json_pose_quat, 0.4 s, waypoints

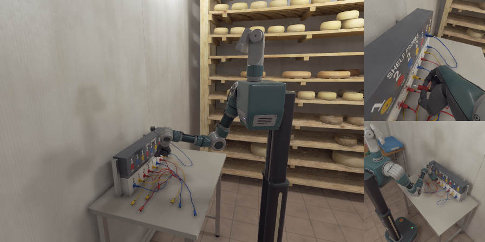R 567 -231 148, 51 3 -86, -34 -91 -24, 2, tips 18 33 107, 19 56 110, 7 45 65, -10 42 58, -22 41 53. Base. Camera 411 1027 733, -1 -96 -27, -100 1 -2
{"arm": {"position": [0.567, -0.231, 0.148], "rotation": [0.071, -0.943, 0.201, -0.255], "gripper": 0.002, "thumb": [0.018, 0.033, 0.107], "index": [0.019, 0.056, 0.110], "middle": [0.007, 0.045, 0.065], "ring": [-0.010, 0.042, 0.058], "little": [-0.022, 0.041, 0.053]}, "base": [0.000, 0.000, 0.000]}

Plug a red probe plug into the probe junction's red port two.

{"arm": {"position": [0.587, -0.238, 0.152], "rotation": [0.073, -0.948, 0.235, -0.203], "gripper": 0.000, "thumb": [0.017, 0.037, 0.105], "index": [0.019, 0.049, 0.106], "ring": [-0.011, 0.043, 0.058]}}
